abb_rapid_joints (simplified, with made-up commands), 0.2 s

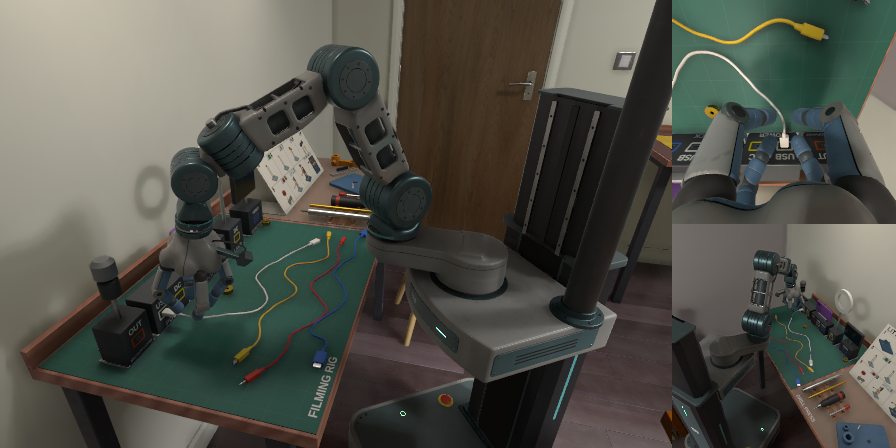R joints 38 -47 20 105 10 48 -10, 606 -83 880, 15 -10 -98, 97 19 13, 36, tips 0 -27 158, 28 0 158, 0 27 157, -27 0 157. Torso joints 523. Base. Camera 551 588 1361, -29 -84 -46, -95 32 0
MoveAbsJ [37.8,-46.7,19.9,104.6,10.3,47.6,-9.8], v10, fine, tool0;
g_MoveTo 35.6;
Set_thumb [0.0,-27.1,157.8];
Set_index [27.6,0.0,157.6];
Set_middle [0.0,27.5,157.4];
Set_ring [-27.3,0.0,157.2];
Set_torso [522.9];
Set_base [0.0,0.0,0.0];

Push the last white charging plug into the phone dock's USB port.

MoveAbsJ [37.7,-46.5,19.4,104.6,10.7,48.2,-9.0], v20, fine, tool0;
g_MoveTo 40.9;
Set_thumb [0.0,-30.1,157.7];
Set_index [30.6,0.0,157.6];
Set_middle [0.0,30.5,157.4];
Set_ring [-30.4,0.0,157.2];
